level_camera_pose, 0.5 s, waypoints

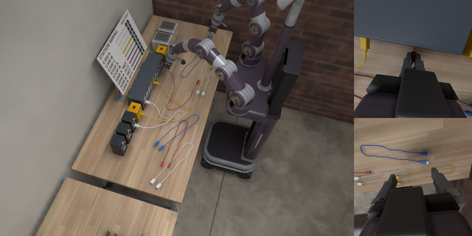R 222 1367 1495, -21 98 7, 29 0 96, 94. L -83 1492 1308, -34 94 10, 29 1 96, 12. Base. Camera 1551, 0 85 53, 100 0 0
R555842624479598507529500596094 L479873577466594510529501596012 B500500500

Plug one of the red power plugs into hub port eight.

R556842624479598507529500596094 L476873578465593510529501596000
